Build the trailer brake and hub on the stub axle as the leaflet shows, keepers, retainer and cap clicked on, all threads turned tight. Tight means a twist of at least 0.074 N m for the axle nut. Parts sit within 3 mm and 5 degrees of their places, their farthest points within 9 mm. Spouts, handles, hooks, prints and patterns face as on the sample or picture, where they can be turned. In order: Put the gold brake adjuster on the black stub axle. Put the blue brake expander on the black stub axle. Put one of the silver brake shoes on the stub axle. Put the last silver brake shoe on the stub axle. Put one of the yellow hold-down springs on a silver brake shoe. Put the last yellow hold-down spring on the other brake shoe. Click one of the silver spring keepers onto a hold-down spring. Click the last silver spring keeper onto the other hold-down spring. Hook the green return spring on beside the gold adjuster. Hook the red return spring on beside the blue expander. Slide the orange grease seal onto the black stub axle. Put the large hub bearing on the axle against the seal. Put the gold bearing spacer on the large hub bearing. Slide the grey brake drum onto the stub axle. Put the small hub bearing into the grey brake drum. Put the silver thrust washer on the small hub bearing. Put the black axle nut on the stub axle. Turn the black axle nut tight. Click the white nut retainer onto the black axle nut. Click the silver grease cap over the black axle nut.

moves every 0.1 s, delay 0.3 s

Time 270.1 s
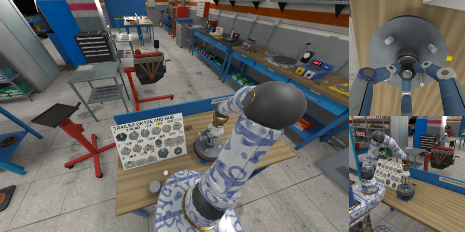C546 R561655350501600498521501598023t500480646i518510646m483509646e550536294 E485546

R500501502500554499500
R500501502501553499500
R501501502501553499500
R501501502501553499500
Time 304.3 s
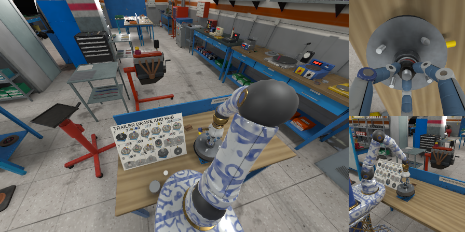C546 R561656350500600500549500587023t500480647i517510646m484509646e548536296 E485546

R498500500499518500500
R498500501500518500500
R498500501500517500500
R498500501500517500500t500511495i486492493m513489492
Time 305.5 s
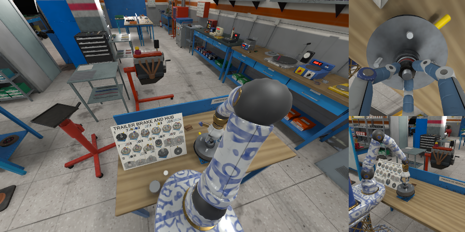C546 R561656350500600500584500554024t500480647i520508647m486512646e545535296 E485546

Rt500501500i499500500m501499500
Rt500499500i501500500m499500500
Rt500498500i501501500m499500500
Rt500498499i501501499m498500499
Rt500497500i502502500m498501500
Rt500495500i503504500m493501500
Rt500497500i502504500m493501500
Ri501503500m494500500
Ri500502500
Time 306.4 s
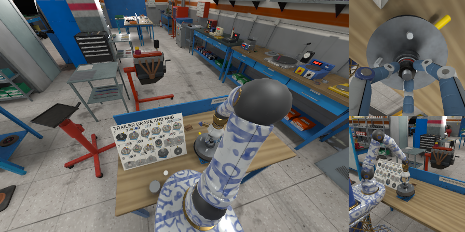C546 R561656350500600500584500554029t500477647i522509647m484514646e545535296 E485546

Ri499501500m499499500
hold
hold
R500499500
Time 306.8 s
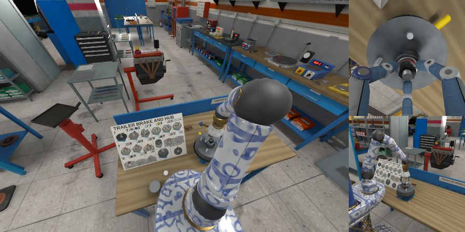C546 R561656350500600500584500554037t500474647i524513647m477514646e545535296 E485546

R500496500
R500485500
R498474500500499500500t500497500i502501500m498501500
R486472496500495500500t500496500i503502500m497502500
R473477492500490500500
R460490489499485500500
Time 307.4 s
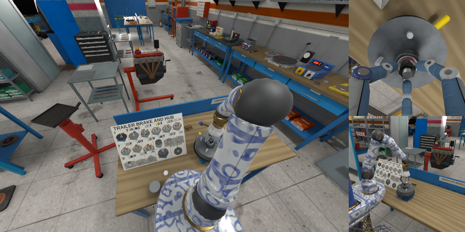C546 R561654350500600500584500554037t500474647i523513647m477514646e544534294 E485546

R452502488499483501500
R449508487500482501500
R451508487500482501500
R460506488500485501500
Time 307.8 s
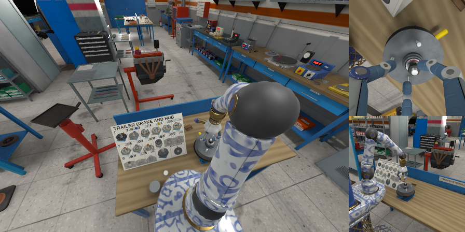C546 R549645346501600499574500567044t500470647i526515647m474515646e536531285 E485546

R470505492500489501500
R483503495500494501500
hold
hold
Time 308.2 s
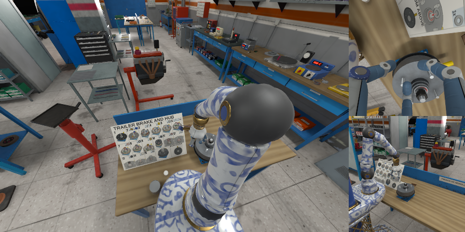C546 R532648342500600500559500581044t500470647i526515647m474515646e533530283 E485546

hold
hold
hold
B496495500
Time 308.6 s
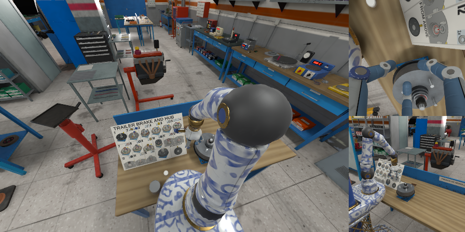C546 R527649341500600500554500584044t500470647i526515647m474515646e532530282 E485546

B490487500
B483477500
R502500499500500500500 B478471500
B475468501
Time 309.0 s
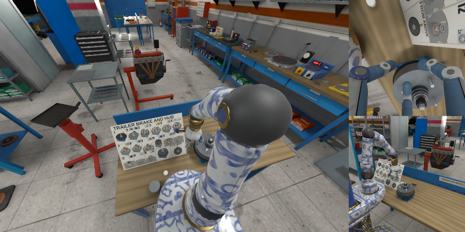C546 R528649341500600500554500584044t500470647i526515647m474515646e532530282 E485546

R500500500 B475469501
B479473500
B485480500
B492489500
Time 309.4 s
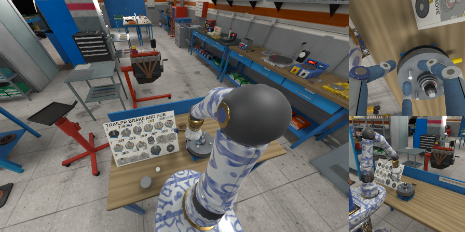C546 R528649341500600500554500584044t500470647i526515647m474515646e530530284 E485546

hold
hold
hold
hold
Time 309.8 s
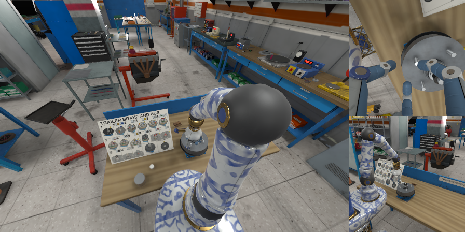C546 R527649341500600500554500584044t500470647i526515647m474515646e531530283 E485546

R498501499
R487507496500497500500
R475514493500493500500
R463520489500490500500
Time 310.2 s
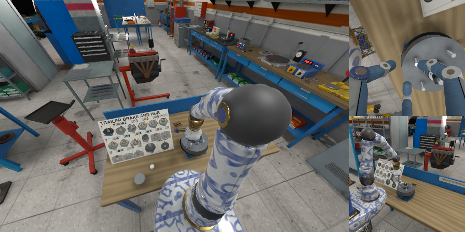C546 R527649341500600500554500584044t500470647i526515647m474515646e532530283 E485546

R455524487500488500500
R451526486500487501500
R450527486500487501500
R450527485500487501500
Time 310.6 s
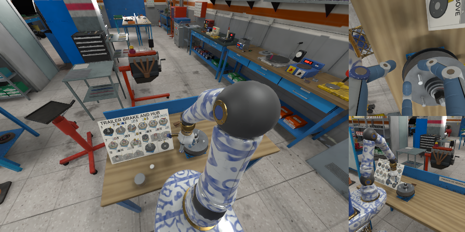C546 R516655338500600500545500589044t500470647i526515647m474516646e531531286 E485546

R450527485500486501500
R450527486500486501500
R451527486500487501500
R452527485500487500500
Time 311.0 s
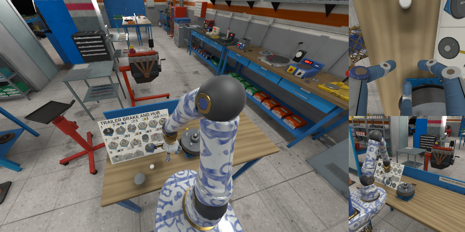C546 R495667332500600500527500596044t500470647i526515647m474516646e525535299 E485546

R455526486500488500500e461521517
R465524489500491501500e467520513
R477521493500494501500e475517509
R489513497501497501500e485510504
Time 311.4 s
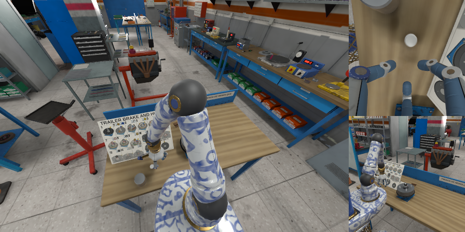C546 R475678326501600499508500600044t500470647i526515647m474516646e510543309 E485546

hold
hold
hold
R500500500
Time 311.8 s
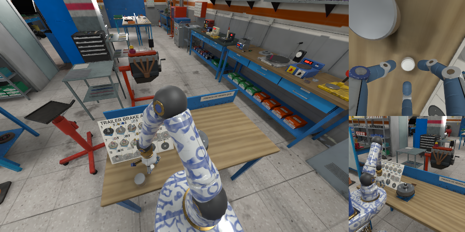C546 R466685324500600500501500600044t500470647i526515647m474516646e499550314 E485546

hold
R500503500
R500510501
R500515502
R500516501
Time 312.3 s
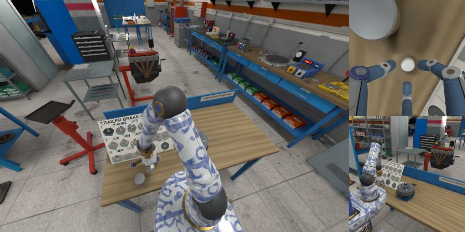C546 R466685324500600500501500600044t500470647i526515647m474516646e499549313 E485546

R501512500
hold
hold
hold
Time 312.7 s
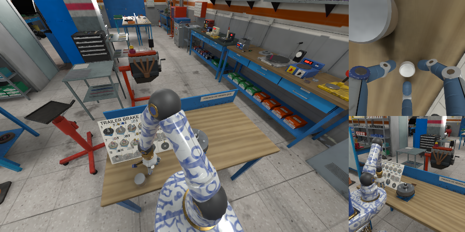C546 R466691325500600500501500600044t500470647i526515647m474516646e495553315 E485546

Rt500505500i496498500m503497500
hold
Rt500505500m504498500
Rt500505500i496497500m504498500
Rt500505500i496498500m504498500
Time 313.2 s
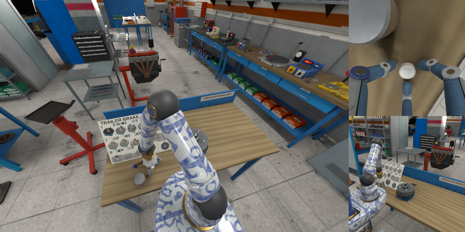C546 R466692325500600500501500600043t500470647i526515647m474515646e494554315 E485546

Rt500505500i496498500m504498500
Rt500505500i496498500m504498500
Rt500505500i496497500m504498500
Rt500500499i500499500m504498500
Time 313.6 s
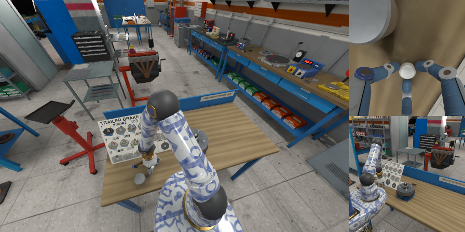C546 R466692325500600500501500600032t500477647i521512647m479512646e494554315 E485546

Rt500504498i495497498m504497498
Rt500509496i489493494m510494495
Rt500514494i483490491m515491492
Rt500514494i483490491m515491492
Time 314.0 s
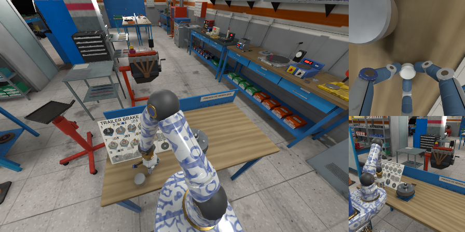C546 R466692325500600500501500600026t500480647i519512647m482511647e494554315 E485546

Rt500513494
hold
hold
R504487503
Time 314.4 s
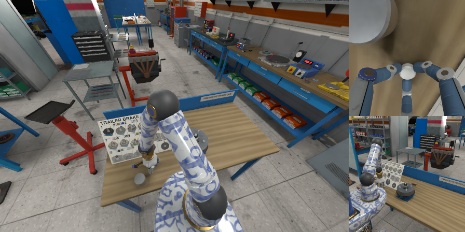C546 R466692325500600500501500600024t500481646i518511646m483510646e494554315 E485546

R511475506
R525468512
R536468518
R542468521
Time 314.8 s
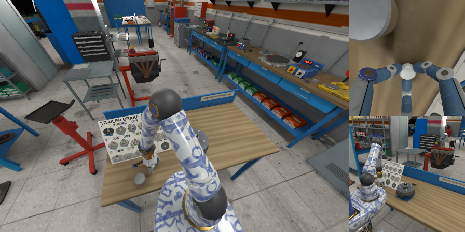C546 R467688325500600500501500600024t500482646i518511646m482510646e496553315 E485546

R543468522m516492492
R543468522
R543468522
R544468522
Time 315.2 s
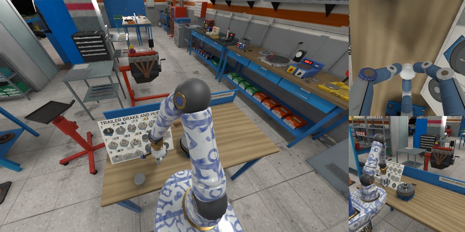C546 R482675332500600500501500600024t500482646i518511646m482510646e513543312 E485546

R544468523
R544469523
R545471523
R546473523
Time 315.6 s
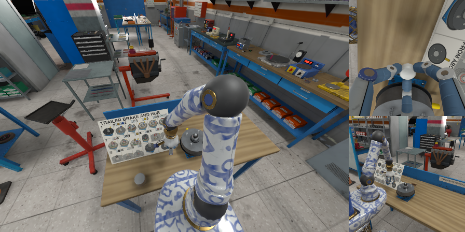C546 R500662341500600500501500600024t500482646i518511646m483510646e529536302 E485546

R547475523
R547483523
R546492522
R538502519
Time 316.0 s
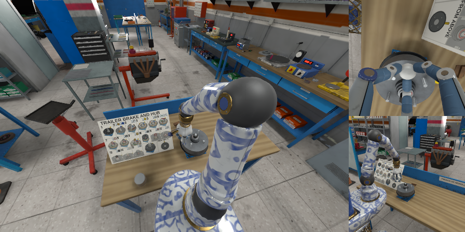C546 R519650350499600500501500600024t500482646i518511646m483510646e535533293 E485546

R527508513501500499500e515506512
R513507507
R504503502
R500500500500500499500
